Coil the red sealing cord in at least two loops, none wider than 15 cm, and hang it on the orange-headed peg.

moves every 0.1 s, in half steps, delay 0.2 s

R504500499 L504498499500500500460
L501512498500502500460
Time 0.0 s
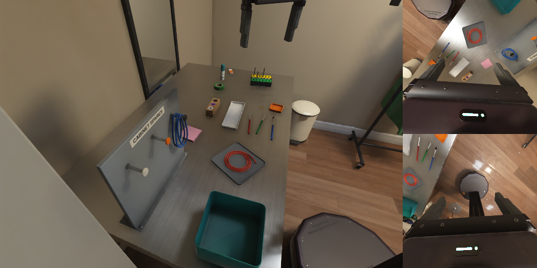C541 R645523413500600500595500531110e720458401 L537536374500600500405500469110e579462309

L494532495500504500460
R503498497 L488558493500506500500
L483580490500508500500
L481592491501508502460
L481596491501510502460
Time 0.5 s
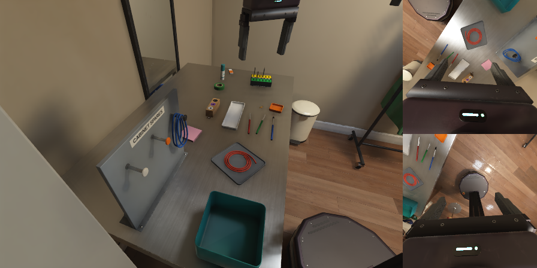C541 R645523413500600500595500531110e720458401 L535546373501600500404500473089e576465309

L481596491501510502462
L481596491502510499500e466538512
L481598491502510499500
L481596491501510502500
L479598492501510502500
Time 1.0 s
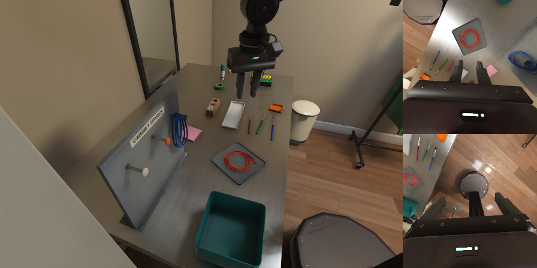C541 R645523413500600500595500531110e720458401 L529574371501600500402501482029e565476309

L479598492501510502500
L483598490501510502500e469550524
L485598492501510502500e471554523
L488594493501510502500e473560520
L490590495500510500500e475562522
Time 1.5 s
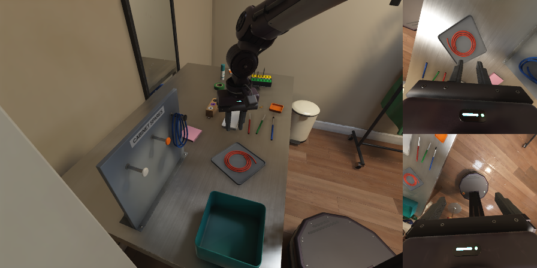C541 R645523413500600500595500531110e720458401 L522605369500600500400500492029e555493315

L494576495502508499500e482552518
L496554495502506501500
L499528496501504502500
L503508497
hold
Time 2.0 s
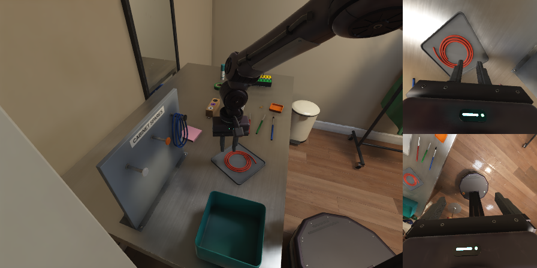C541 R645523413500600500595500531110e720458401 L520623368500600500400500499029e551504318

L504496499
hold
hold
hold
L503496497
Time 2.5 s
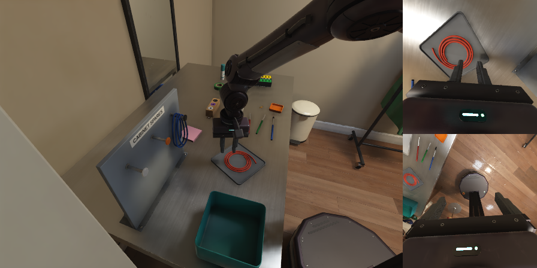C541 R645523413500600500595500531110e720458401 L520624368500600500400500499029e550505319

L505494496
L505492496
L505494496
hold
hold
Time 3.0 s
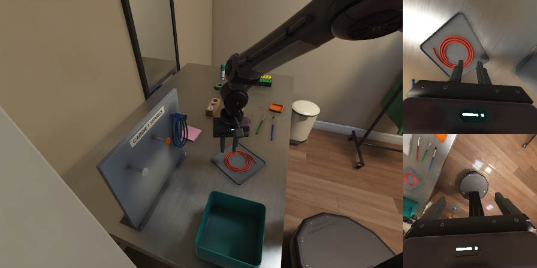C541 R645523413500600500595500531110e720458401 L520623368500600500400500499029e550504318

L501516498
L501534498
L501544498
L499546498
L501540498
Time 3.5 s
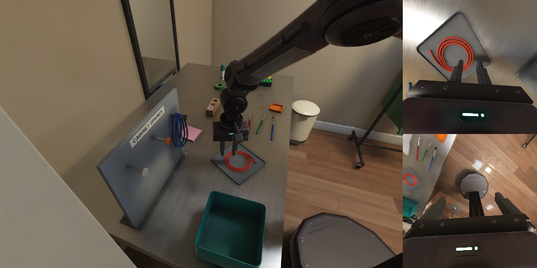C541 R645523413500600500595500531110e720458401 L520629368500600500400500499029e550507320

L504528499
L504520499
L504514499
L504506499
hold
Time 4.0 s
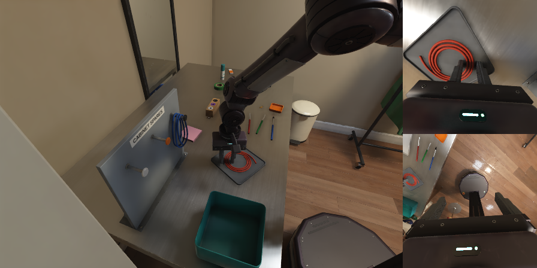C541 R645523413500600500595500531110e720458401 L520638368500600500400500499029e549511326

hold
L503502497500500500497
L501498498
hold
L503498497
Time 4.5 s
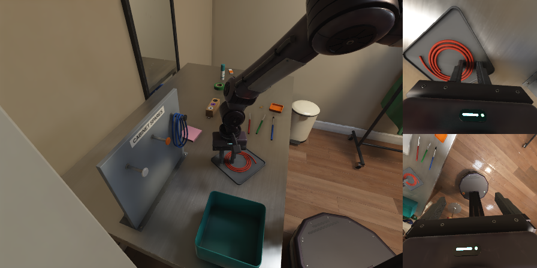C541 R645524413500600500595500531110e720458401 L520638368500600500400500499029e549511326

L503496497500500500497
hold
L503498497500500500497
hold
L503498497500500500497
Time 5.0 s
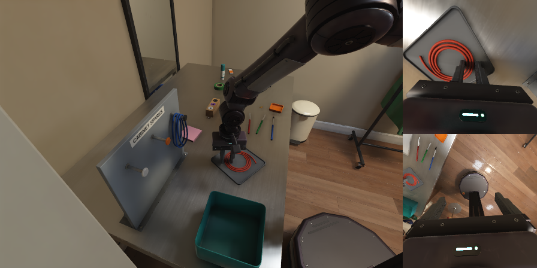C541 R645523413500600500595500531110e720458401 L520638368500600500400500500019e549511326

hold
L501498498500500500497
hold
L503498497500500500497
hold
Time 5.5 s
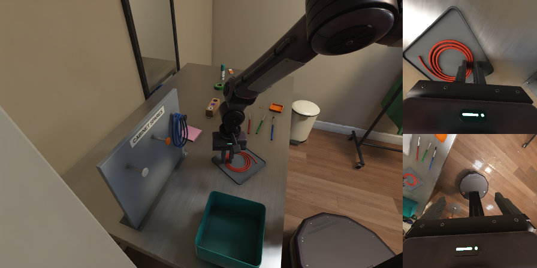C541 R645523413500600500595500531110e720458401 L520638368500600500400500500013e549511326

L503496497
L503480497
L503458497
L503440495501500502500
L504432493501502502500e507472467
L504422493501504504500e512448478
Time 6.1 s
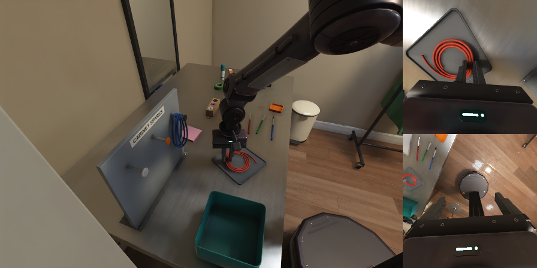C541 R645523413500600500595500531110e720458401 L520634367500600500400500500013e549510322

L502412493502508508500e519430486
L502408491503510512500e527424484
L501408489504510513500e532426480
L493410483503512516497e538428479
L484414475503512518500e541434476
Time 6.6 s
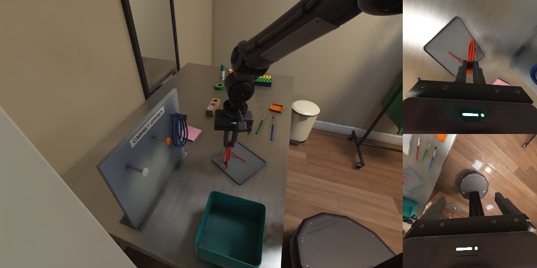C541 R645524413500600500595500531110e720458401 L520612366494600502400494505013e554494314

L471424465504514522500e545440470
L458432456505514526500e545448468
L449444448506514527500e542460467
L444454443506512527500e539472468
L441460440506512527500e533480470
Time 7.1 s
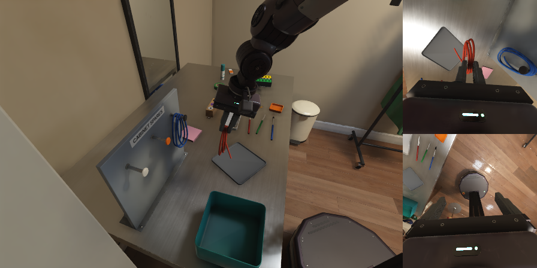C541 R645523413500600500595500531110e720458401 L513590358476597508405475516012e567475306

L441462440505512530500
L441464440505512530500
L443468442506510527500
L454472451505508524500
L469478465503506518500
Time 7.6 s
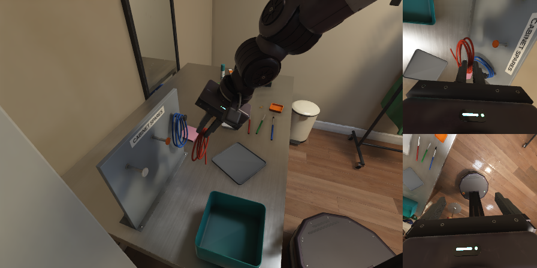C541 R645523413500600500595500531110e720458401 L496580342452586517417450525012e576470297

L484486482
L496494493501502504497
hold
hold
hold
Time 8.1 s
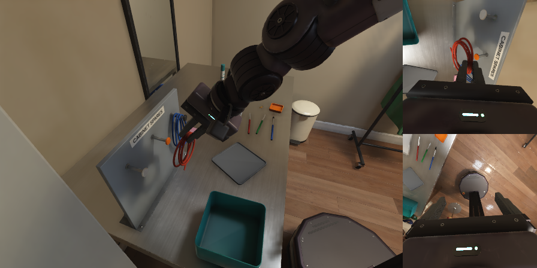C541 R645523413500600500595500531110e720458402 L488575334443579522426439528011e579470292

hold
hold
hold
hold
hold
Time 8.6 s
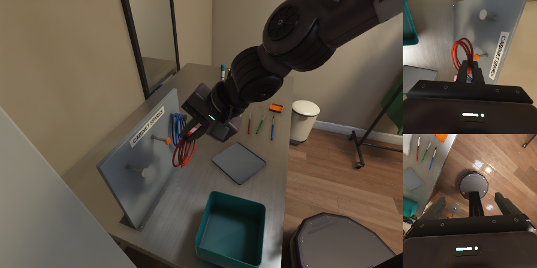C541 R645523413500600500595500531110e720458401 L488575334442579522426438528011e579470292

L504498501
hold
L502498499
hold
hold
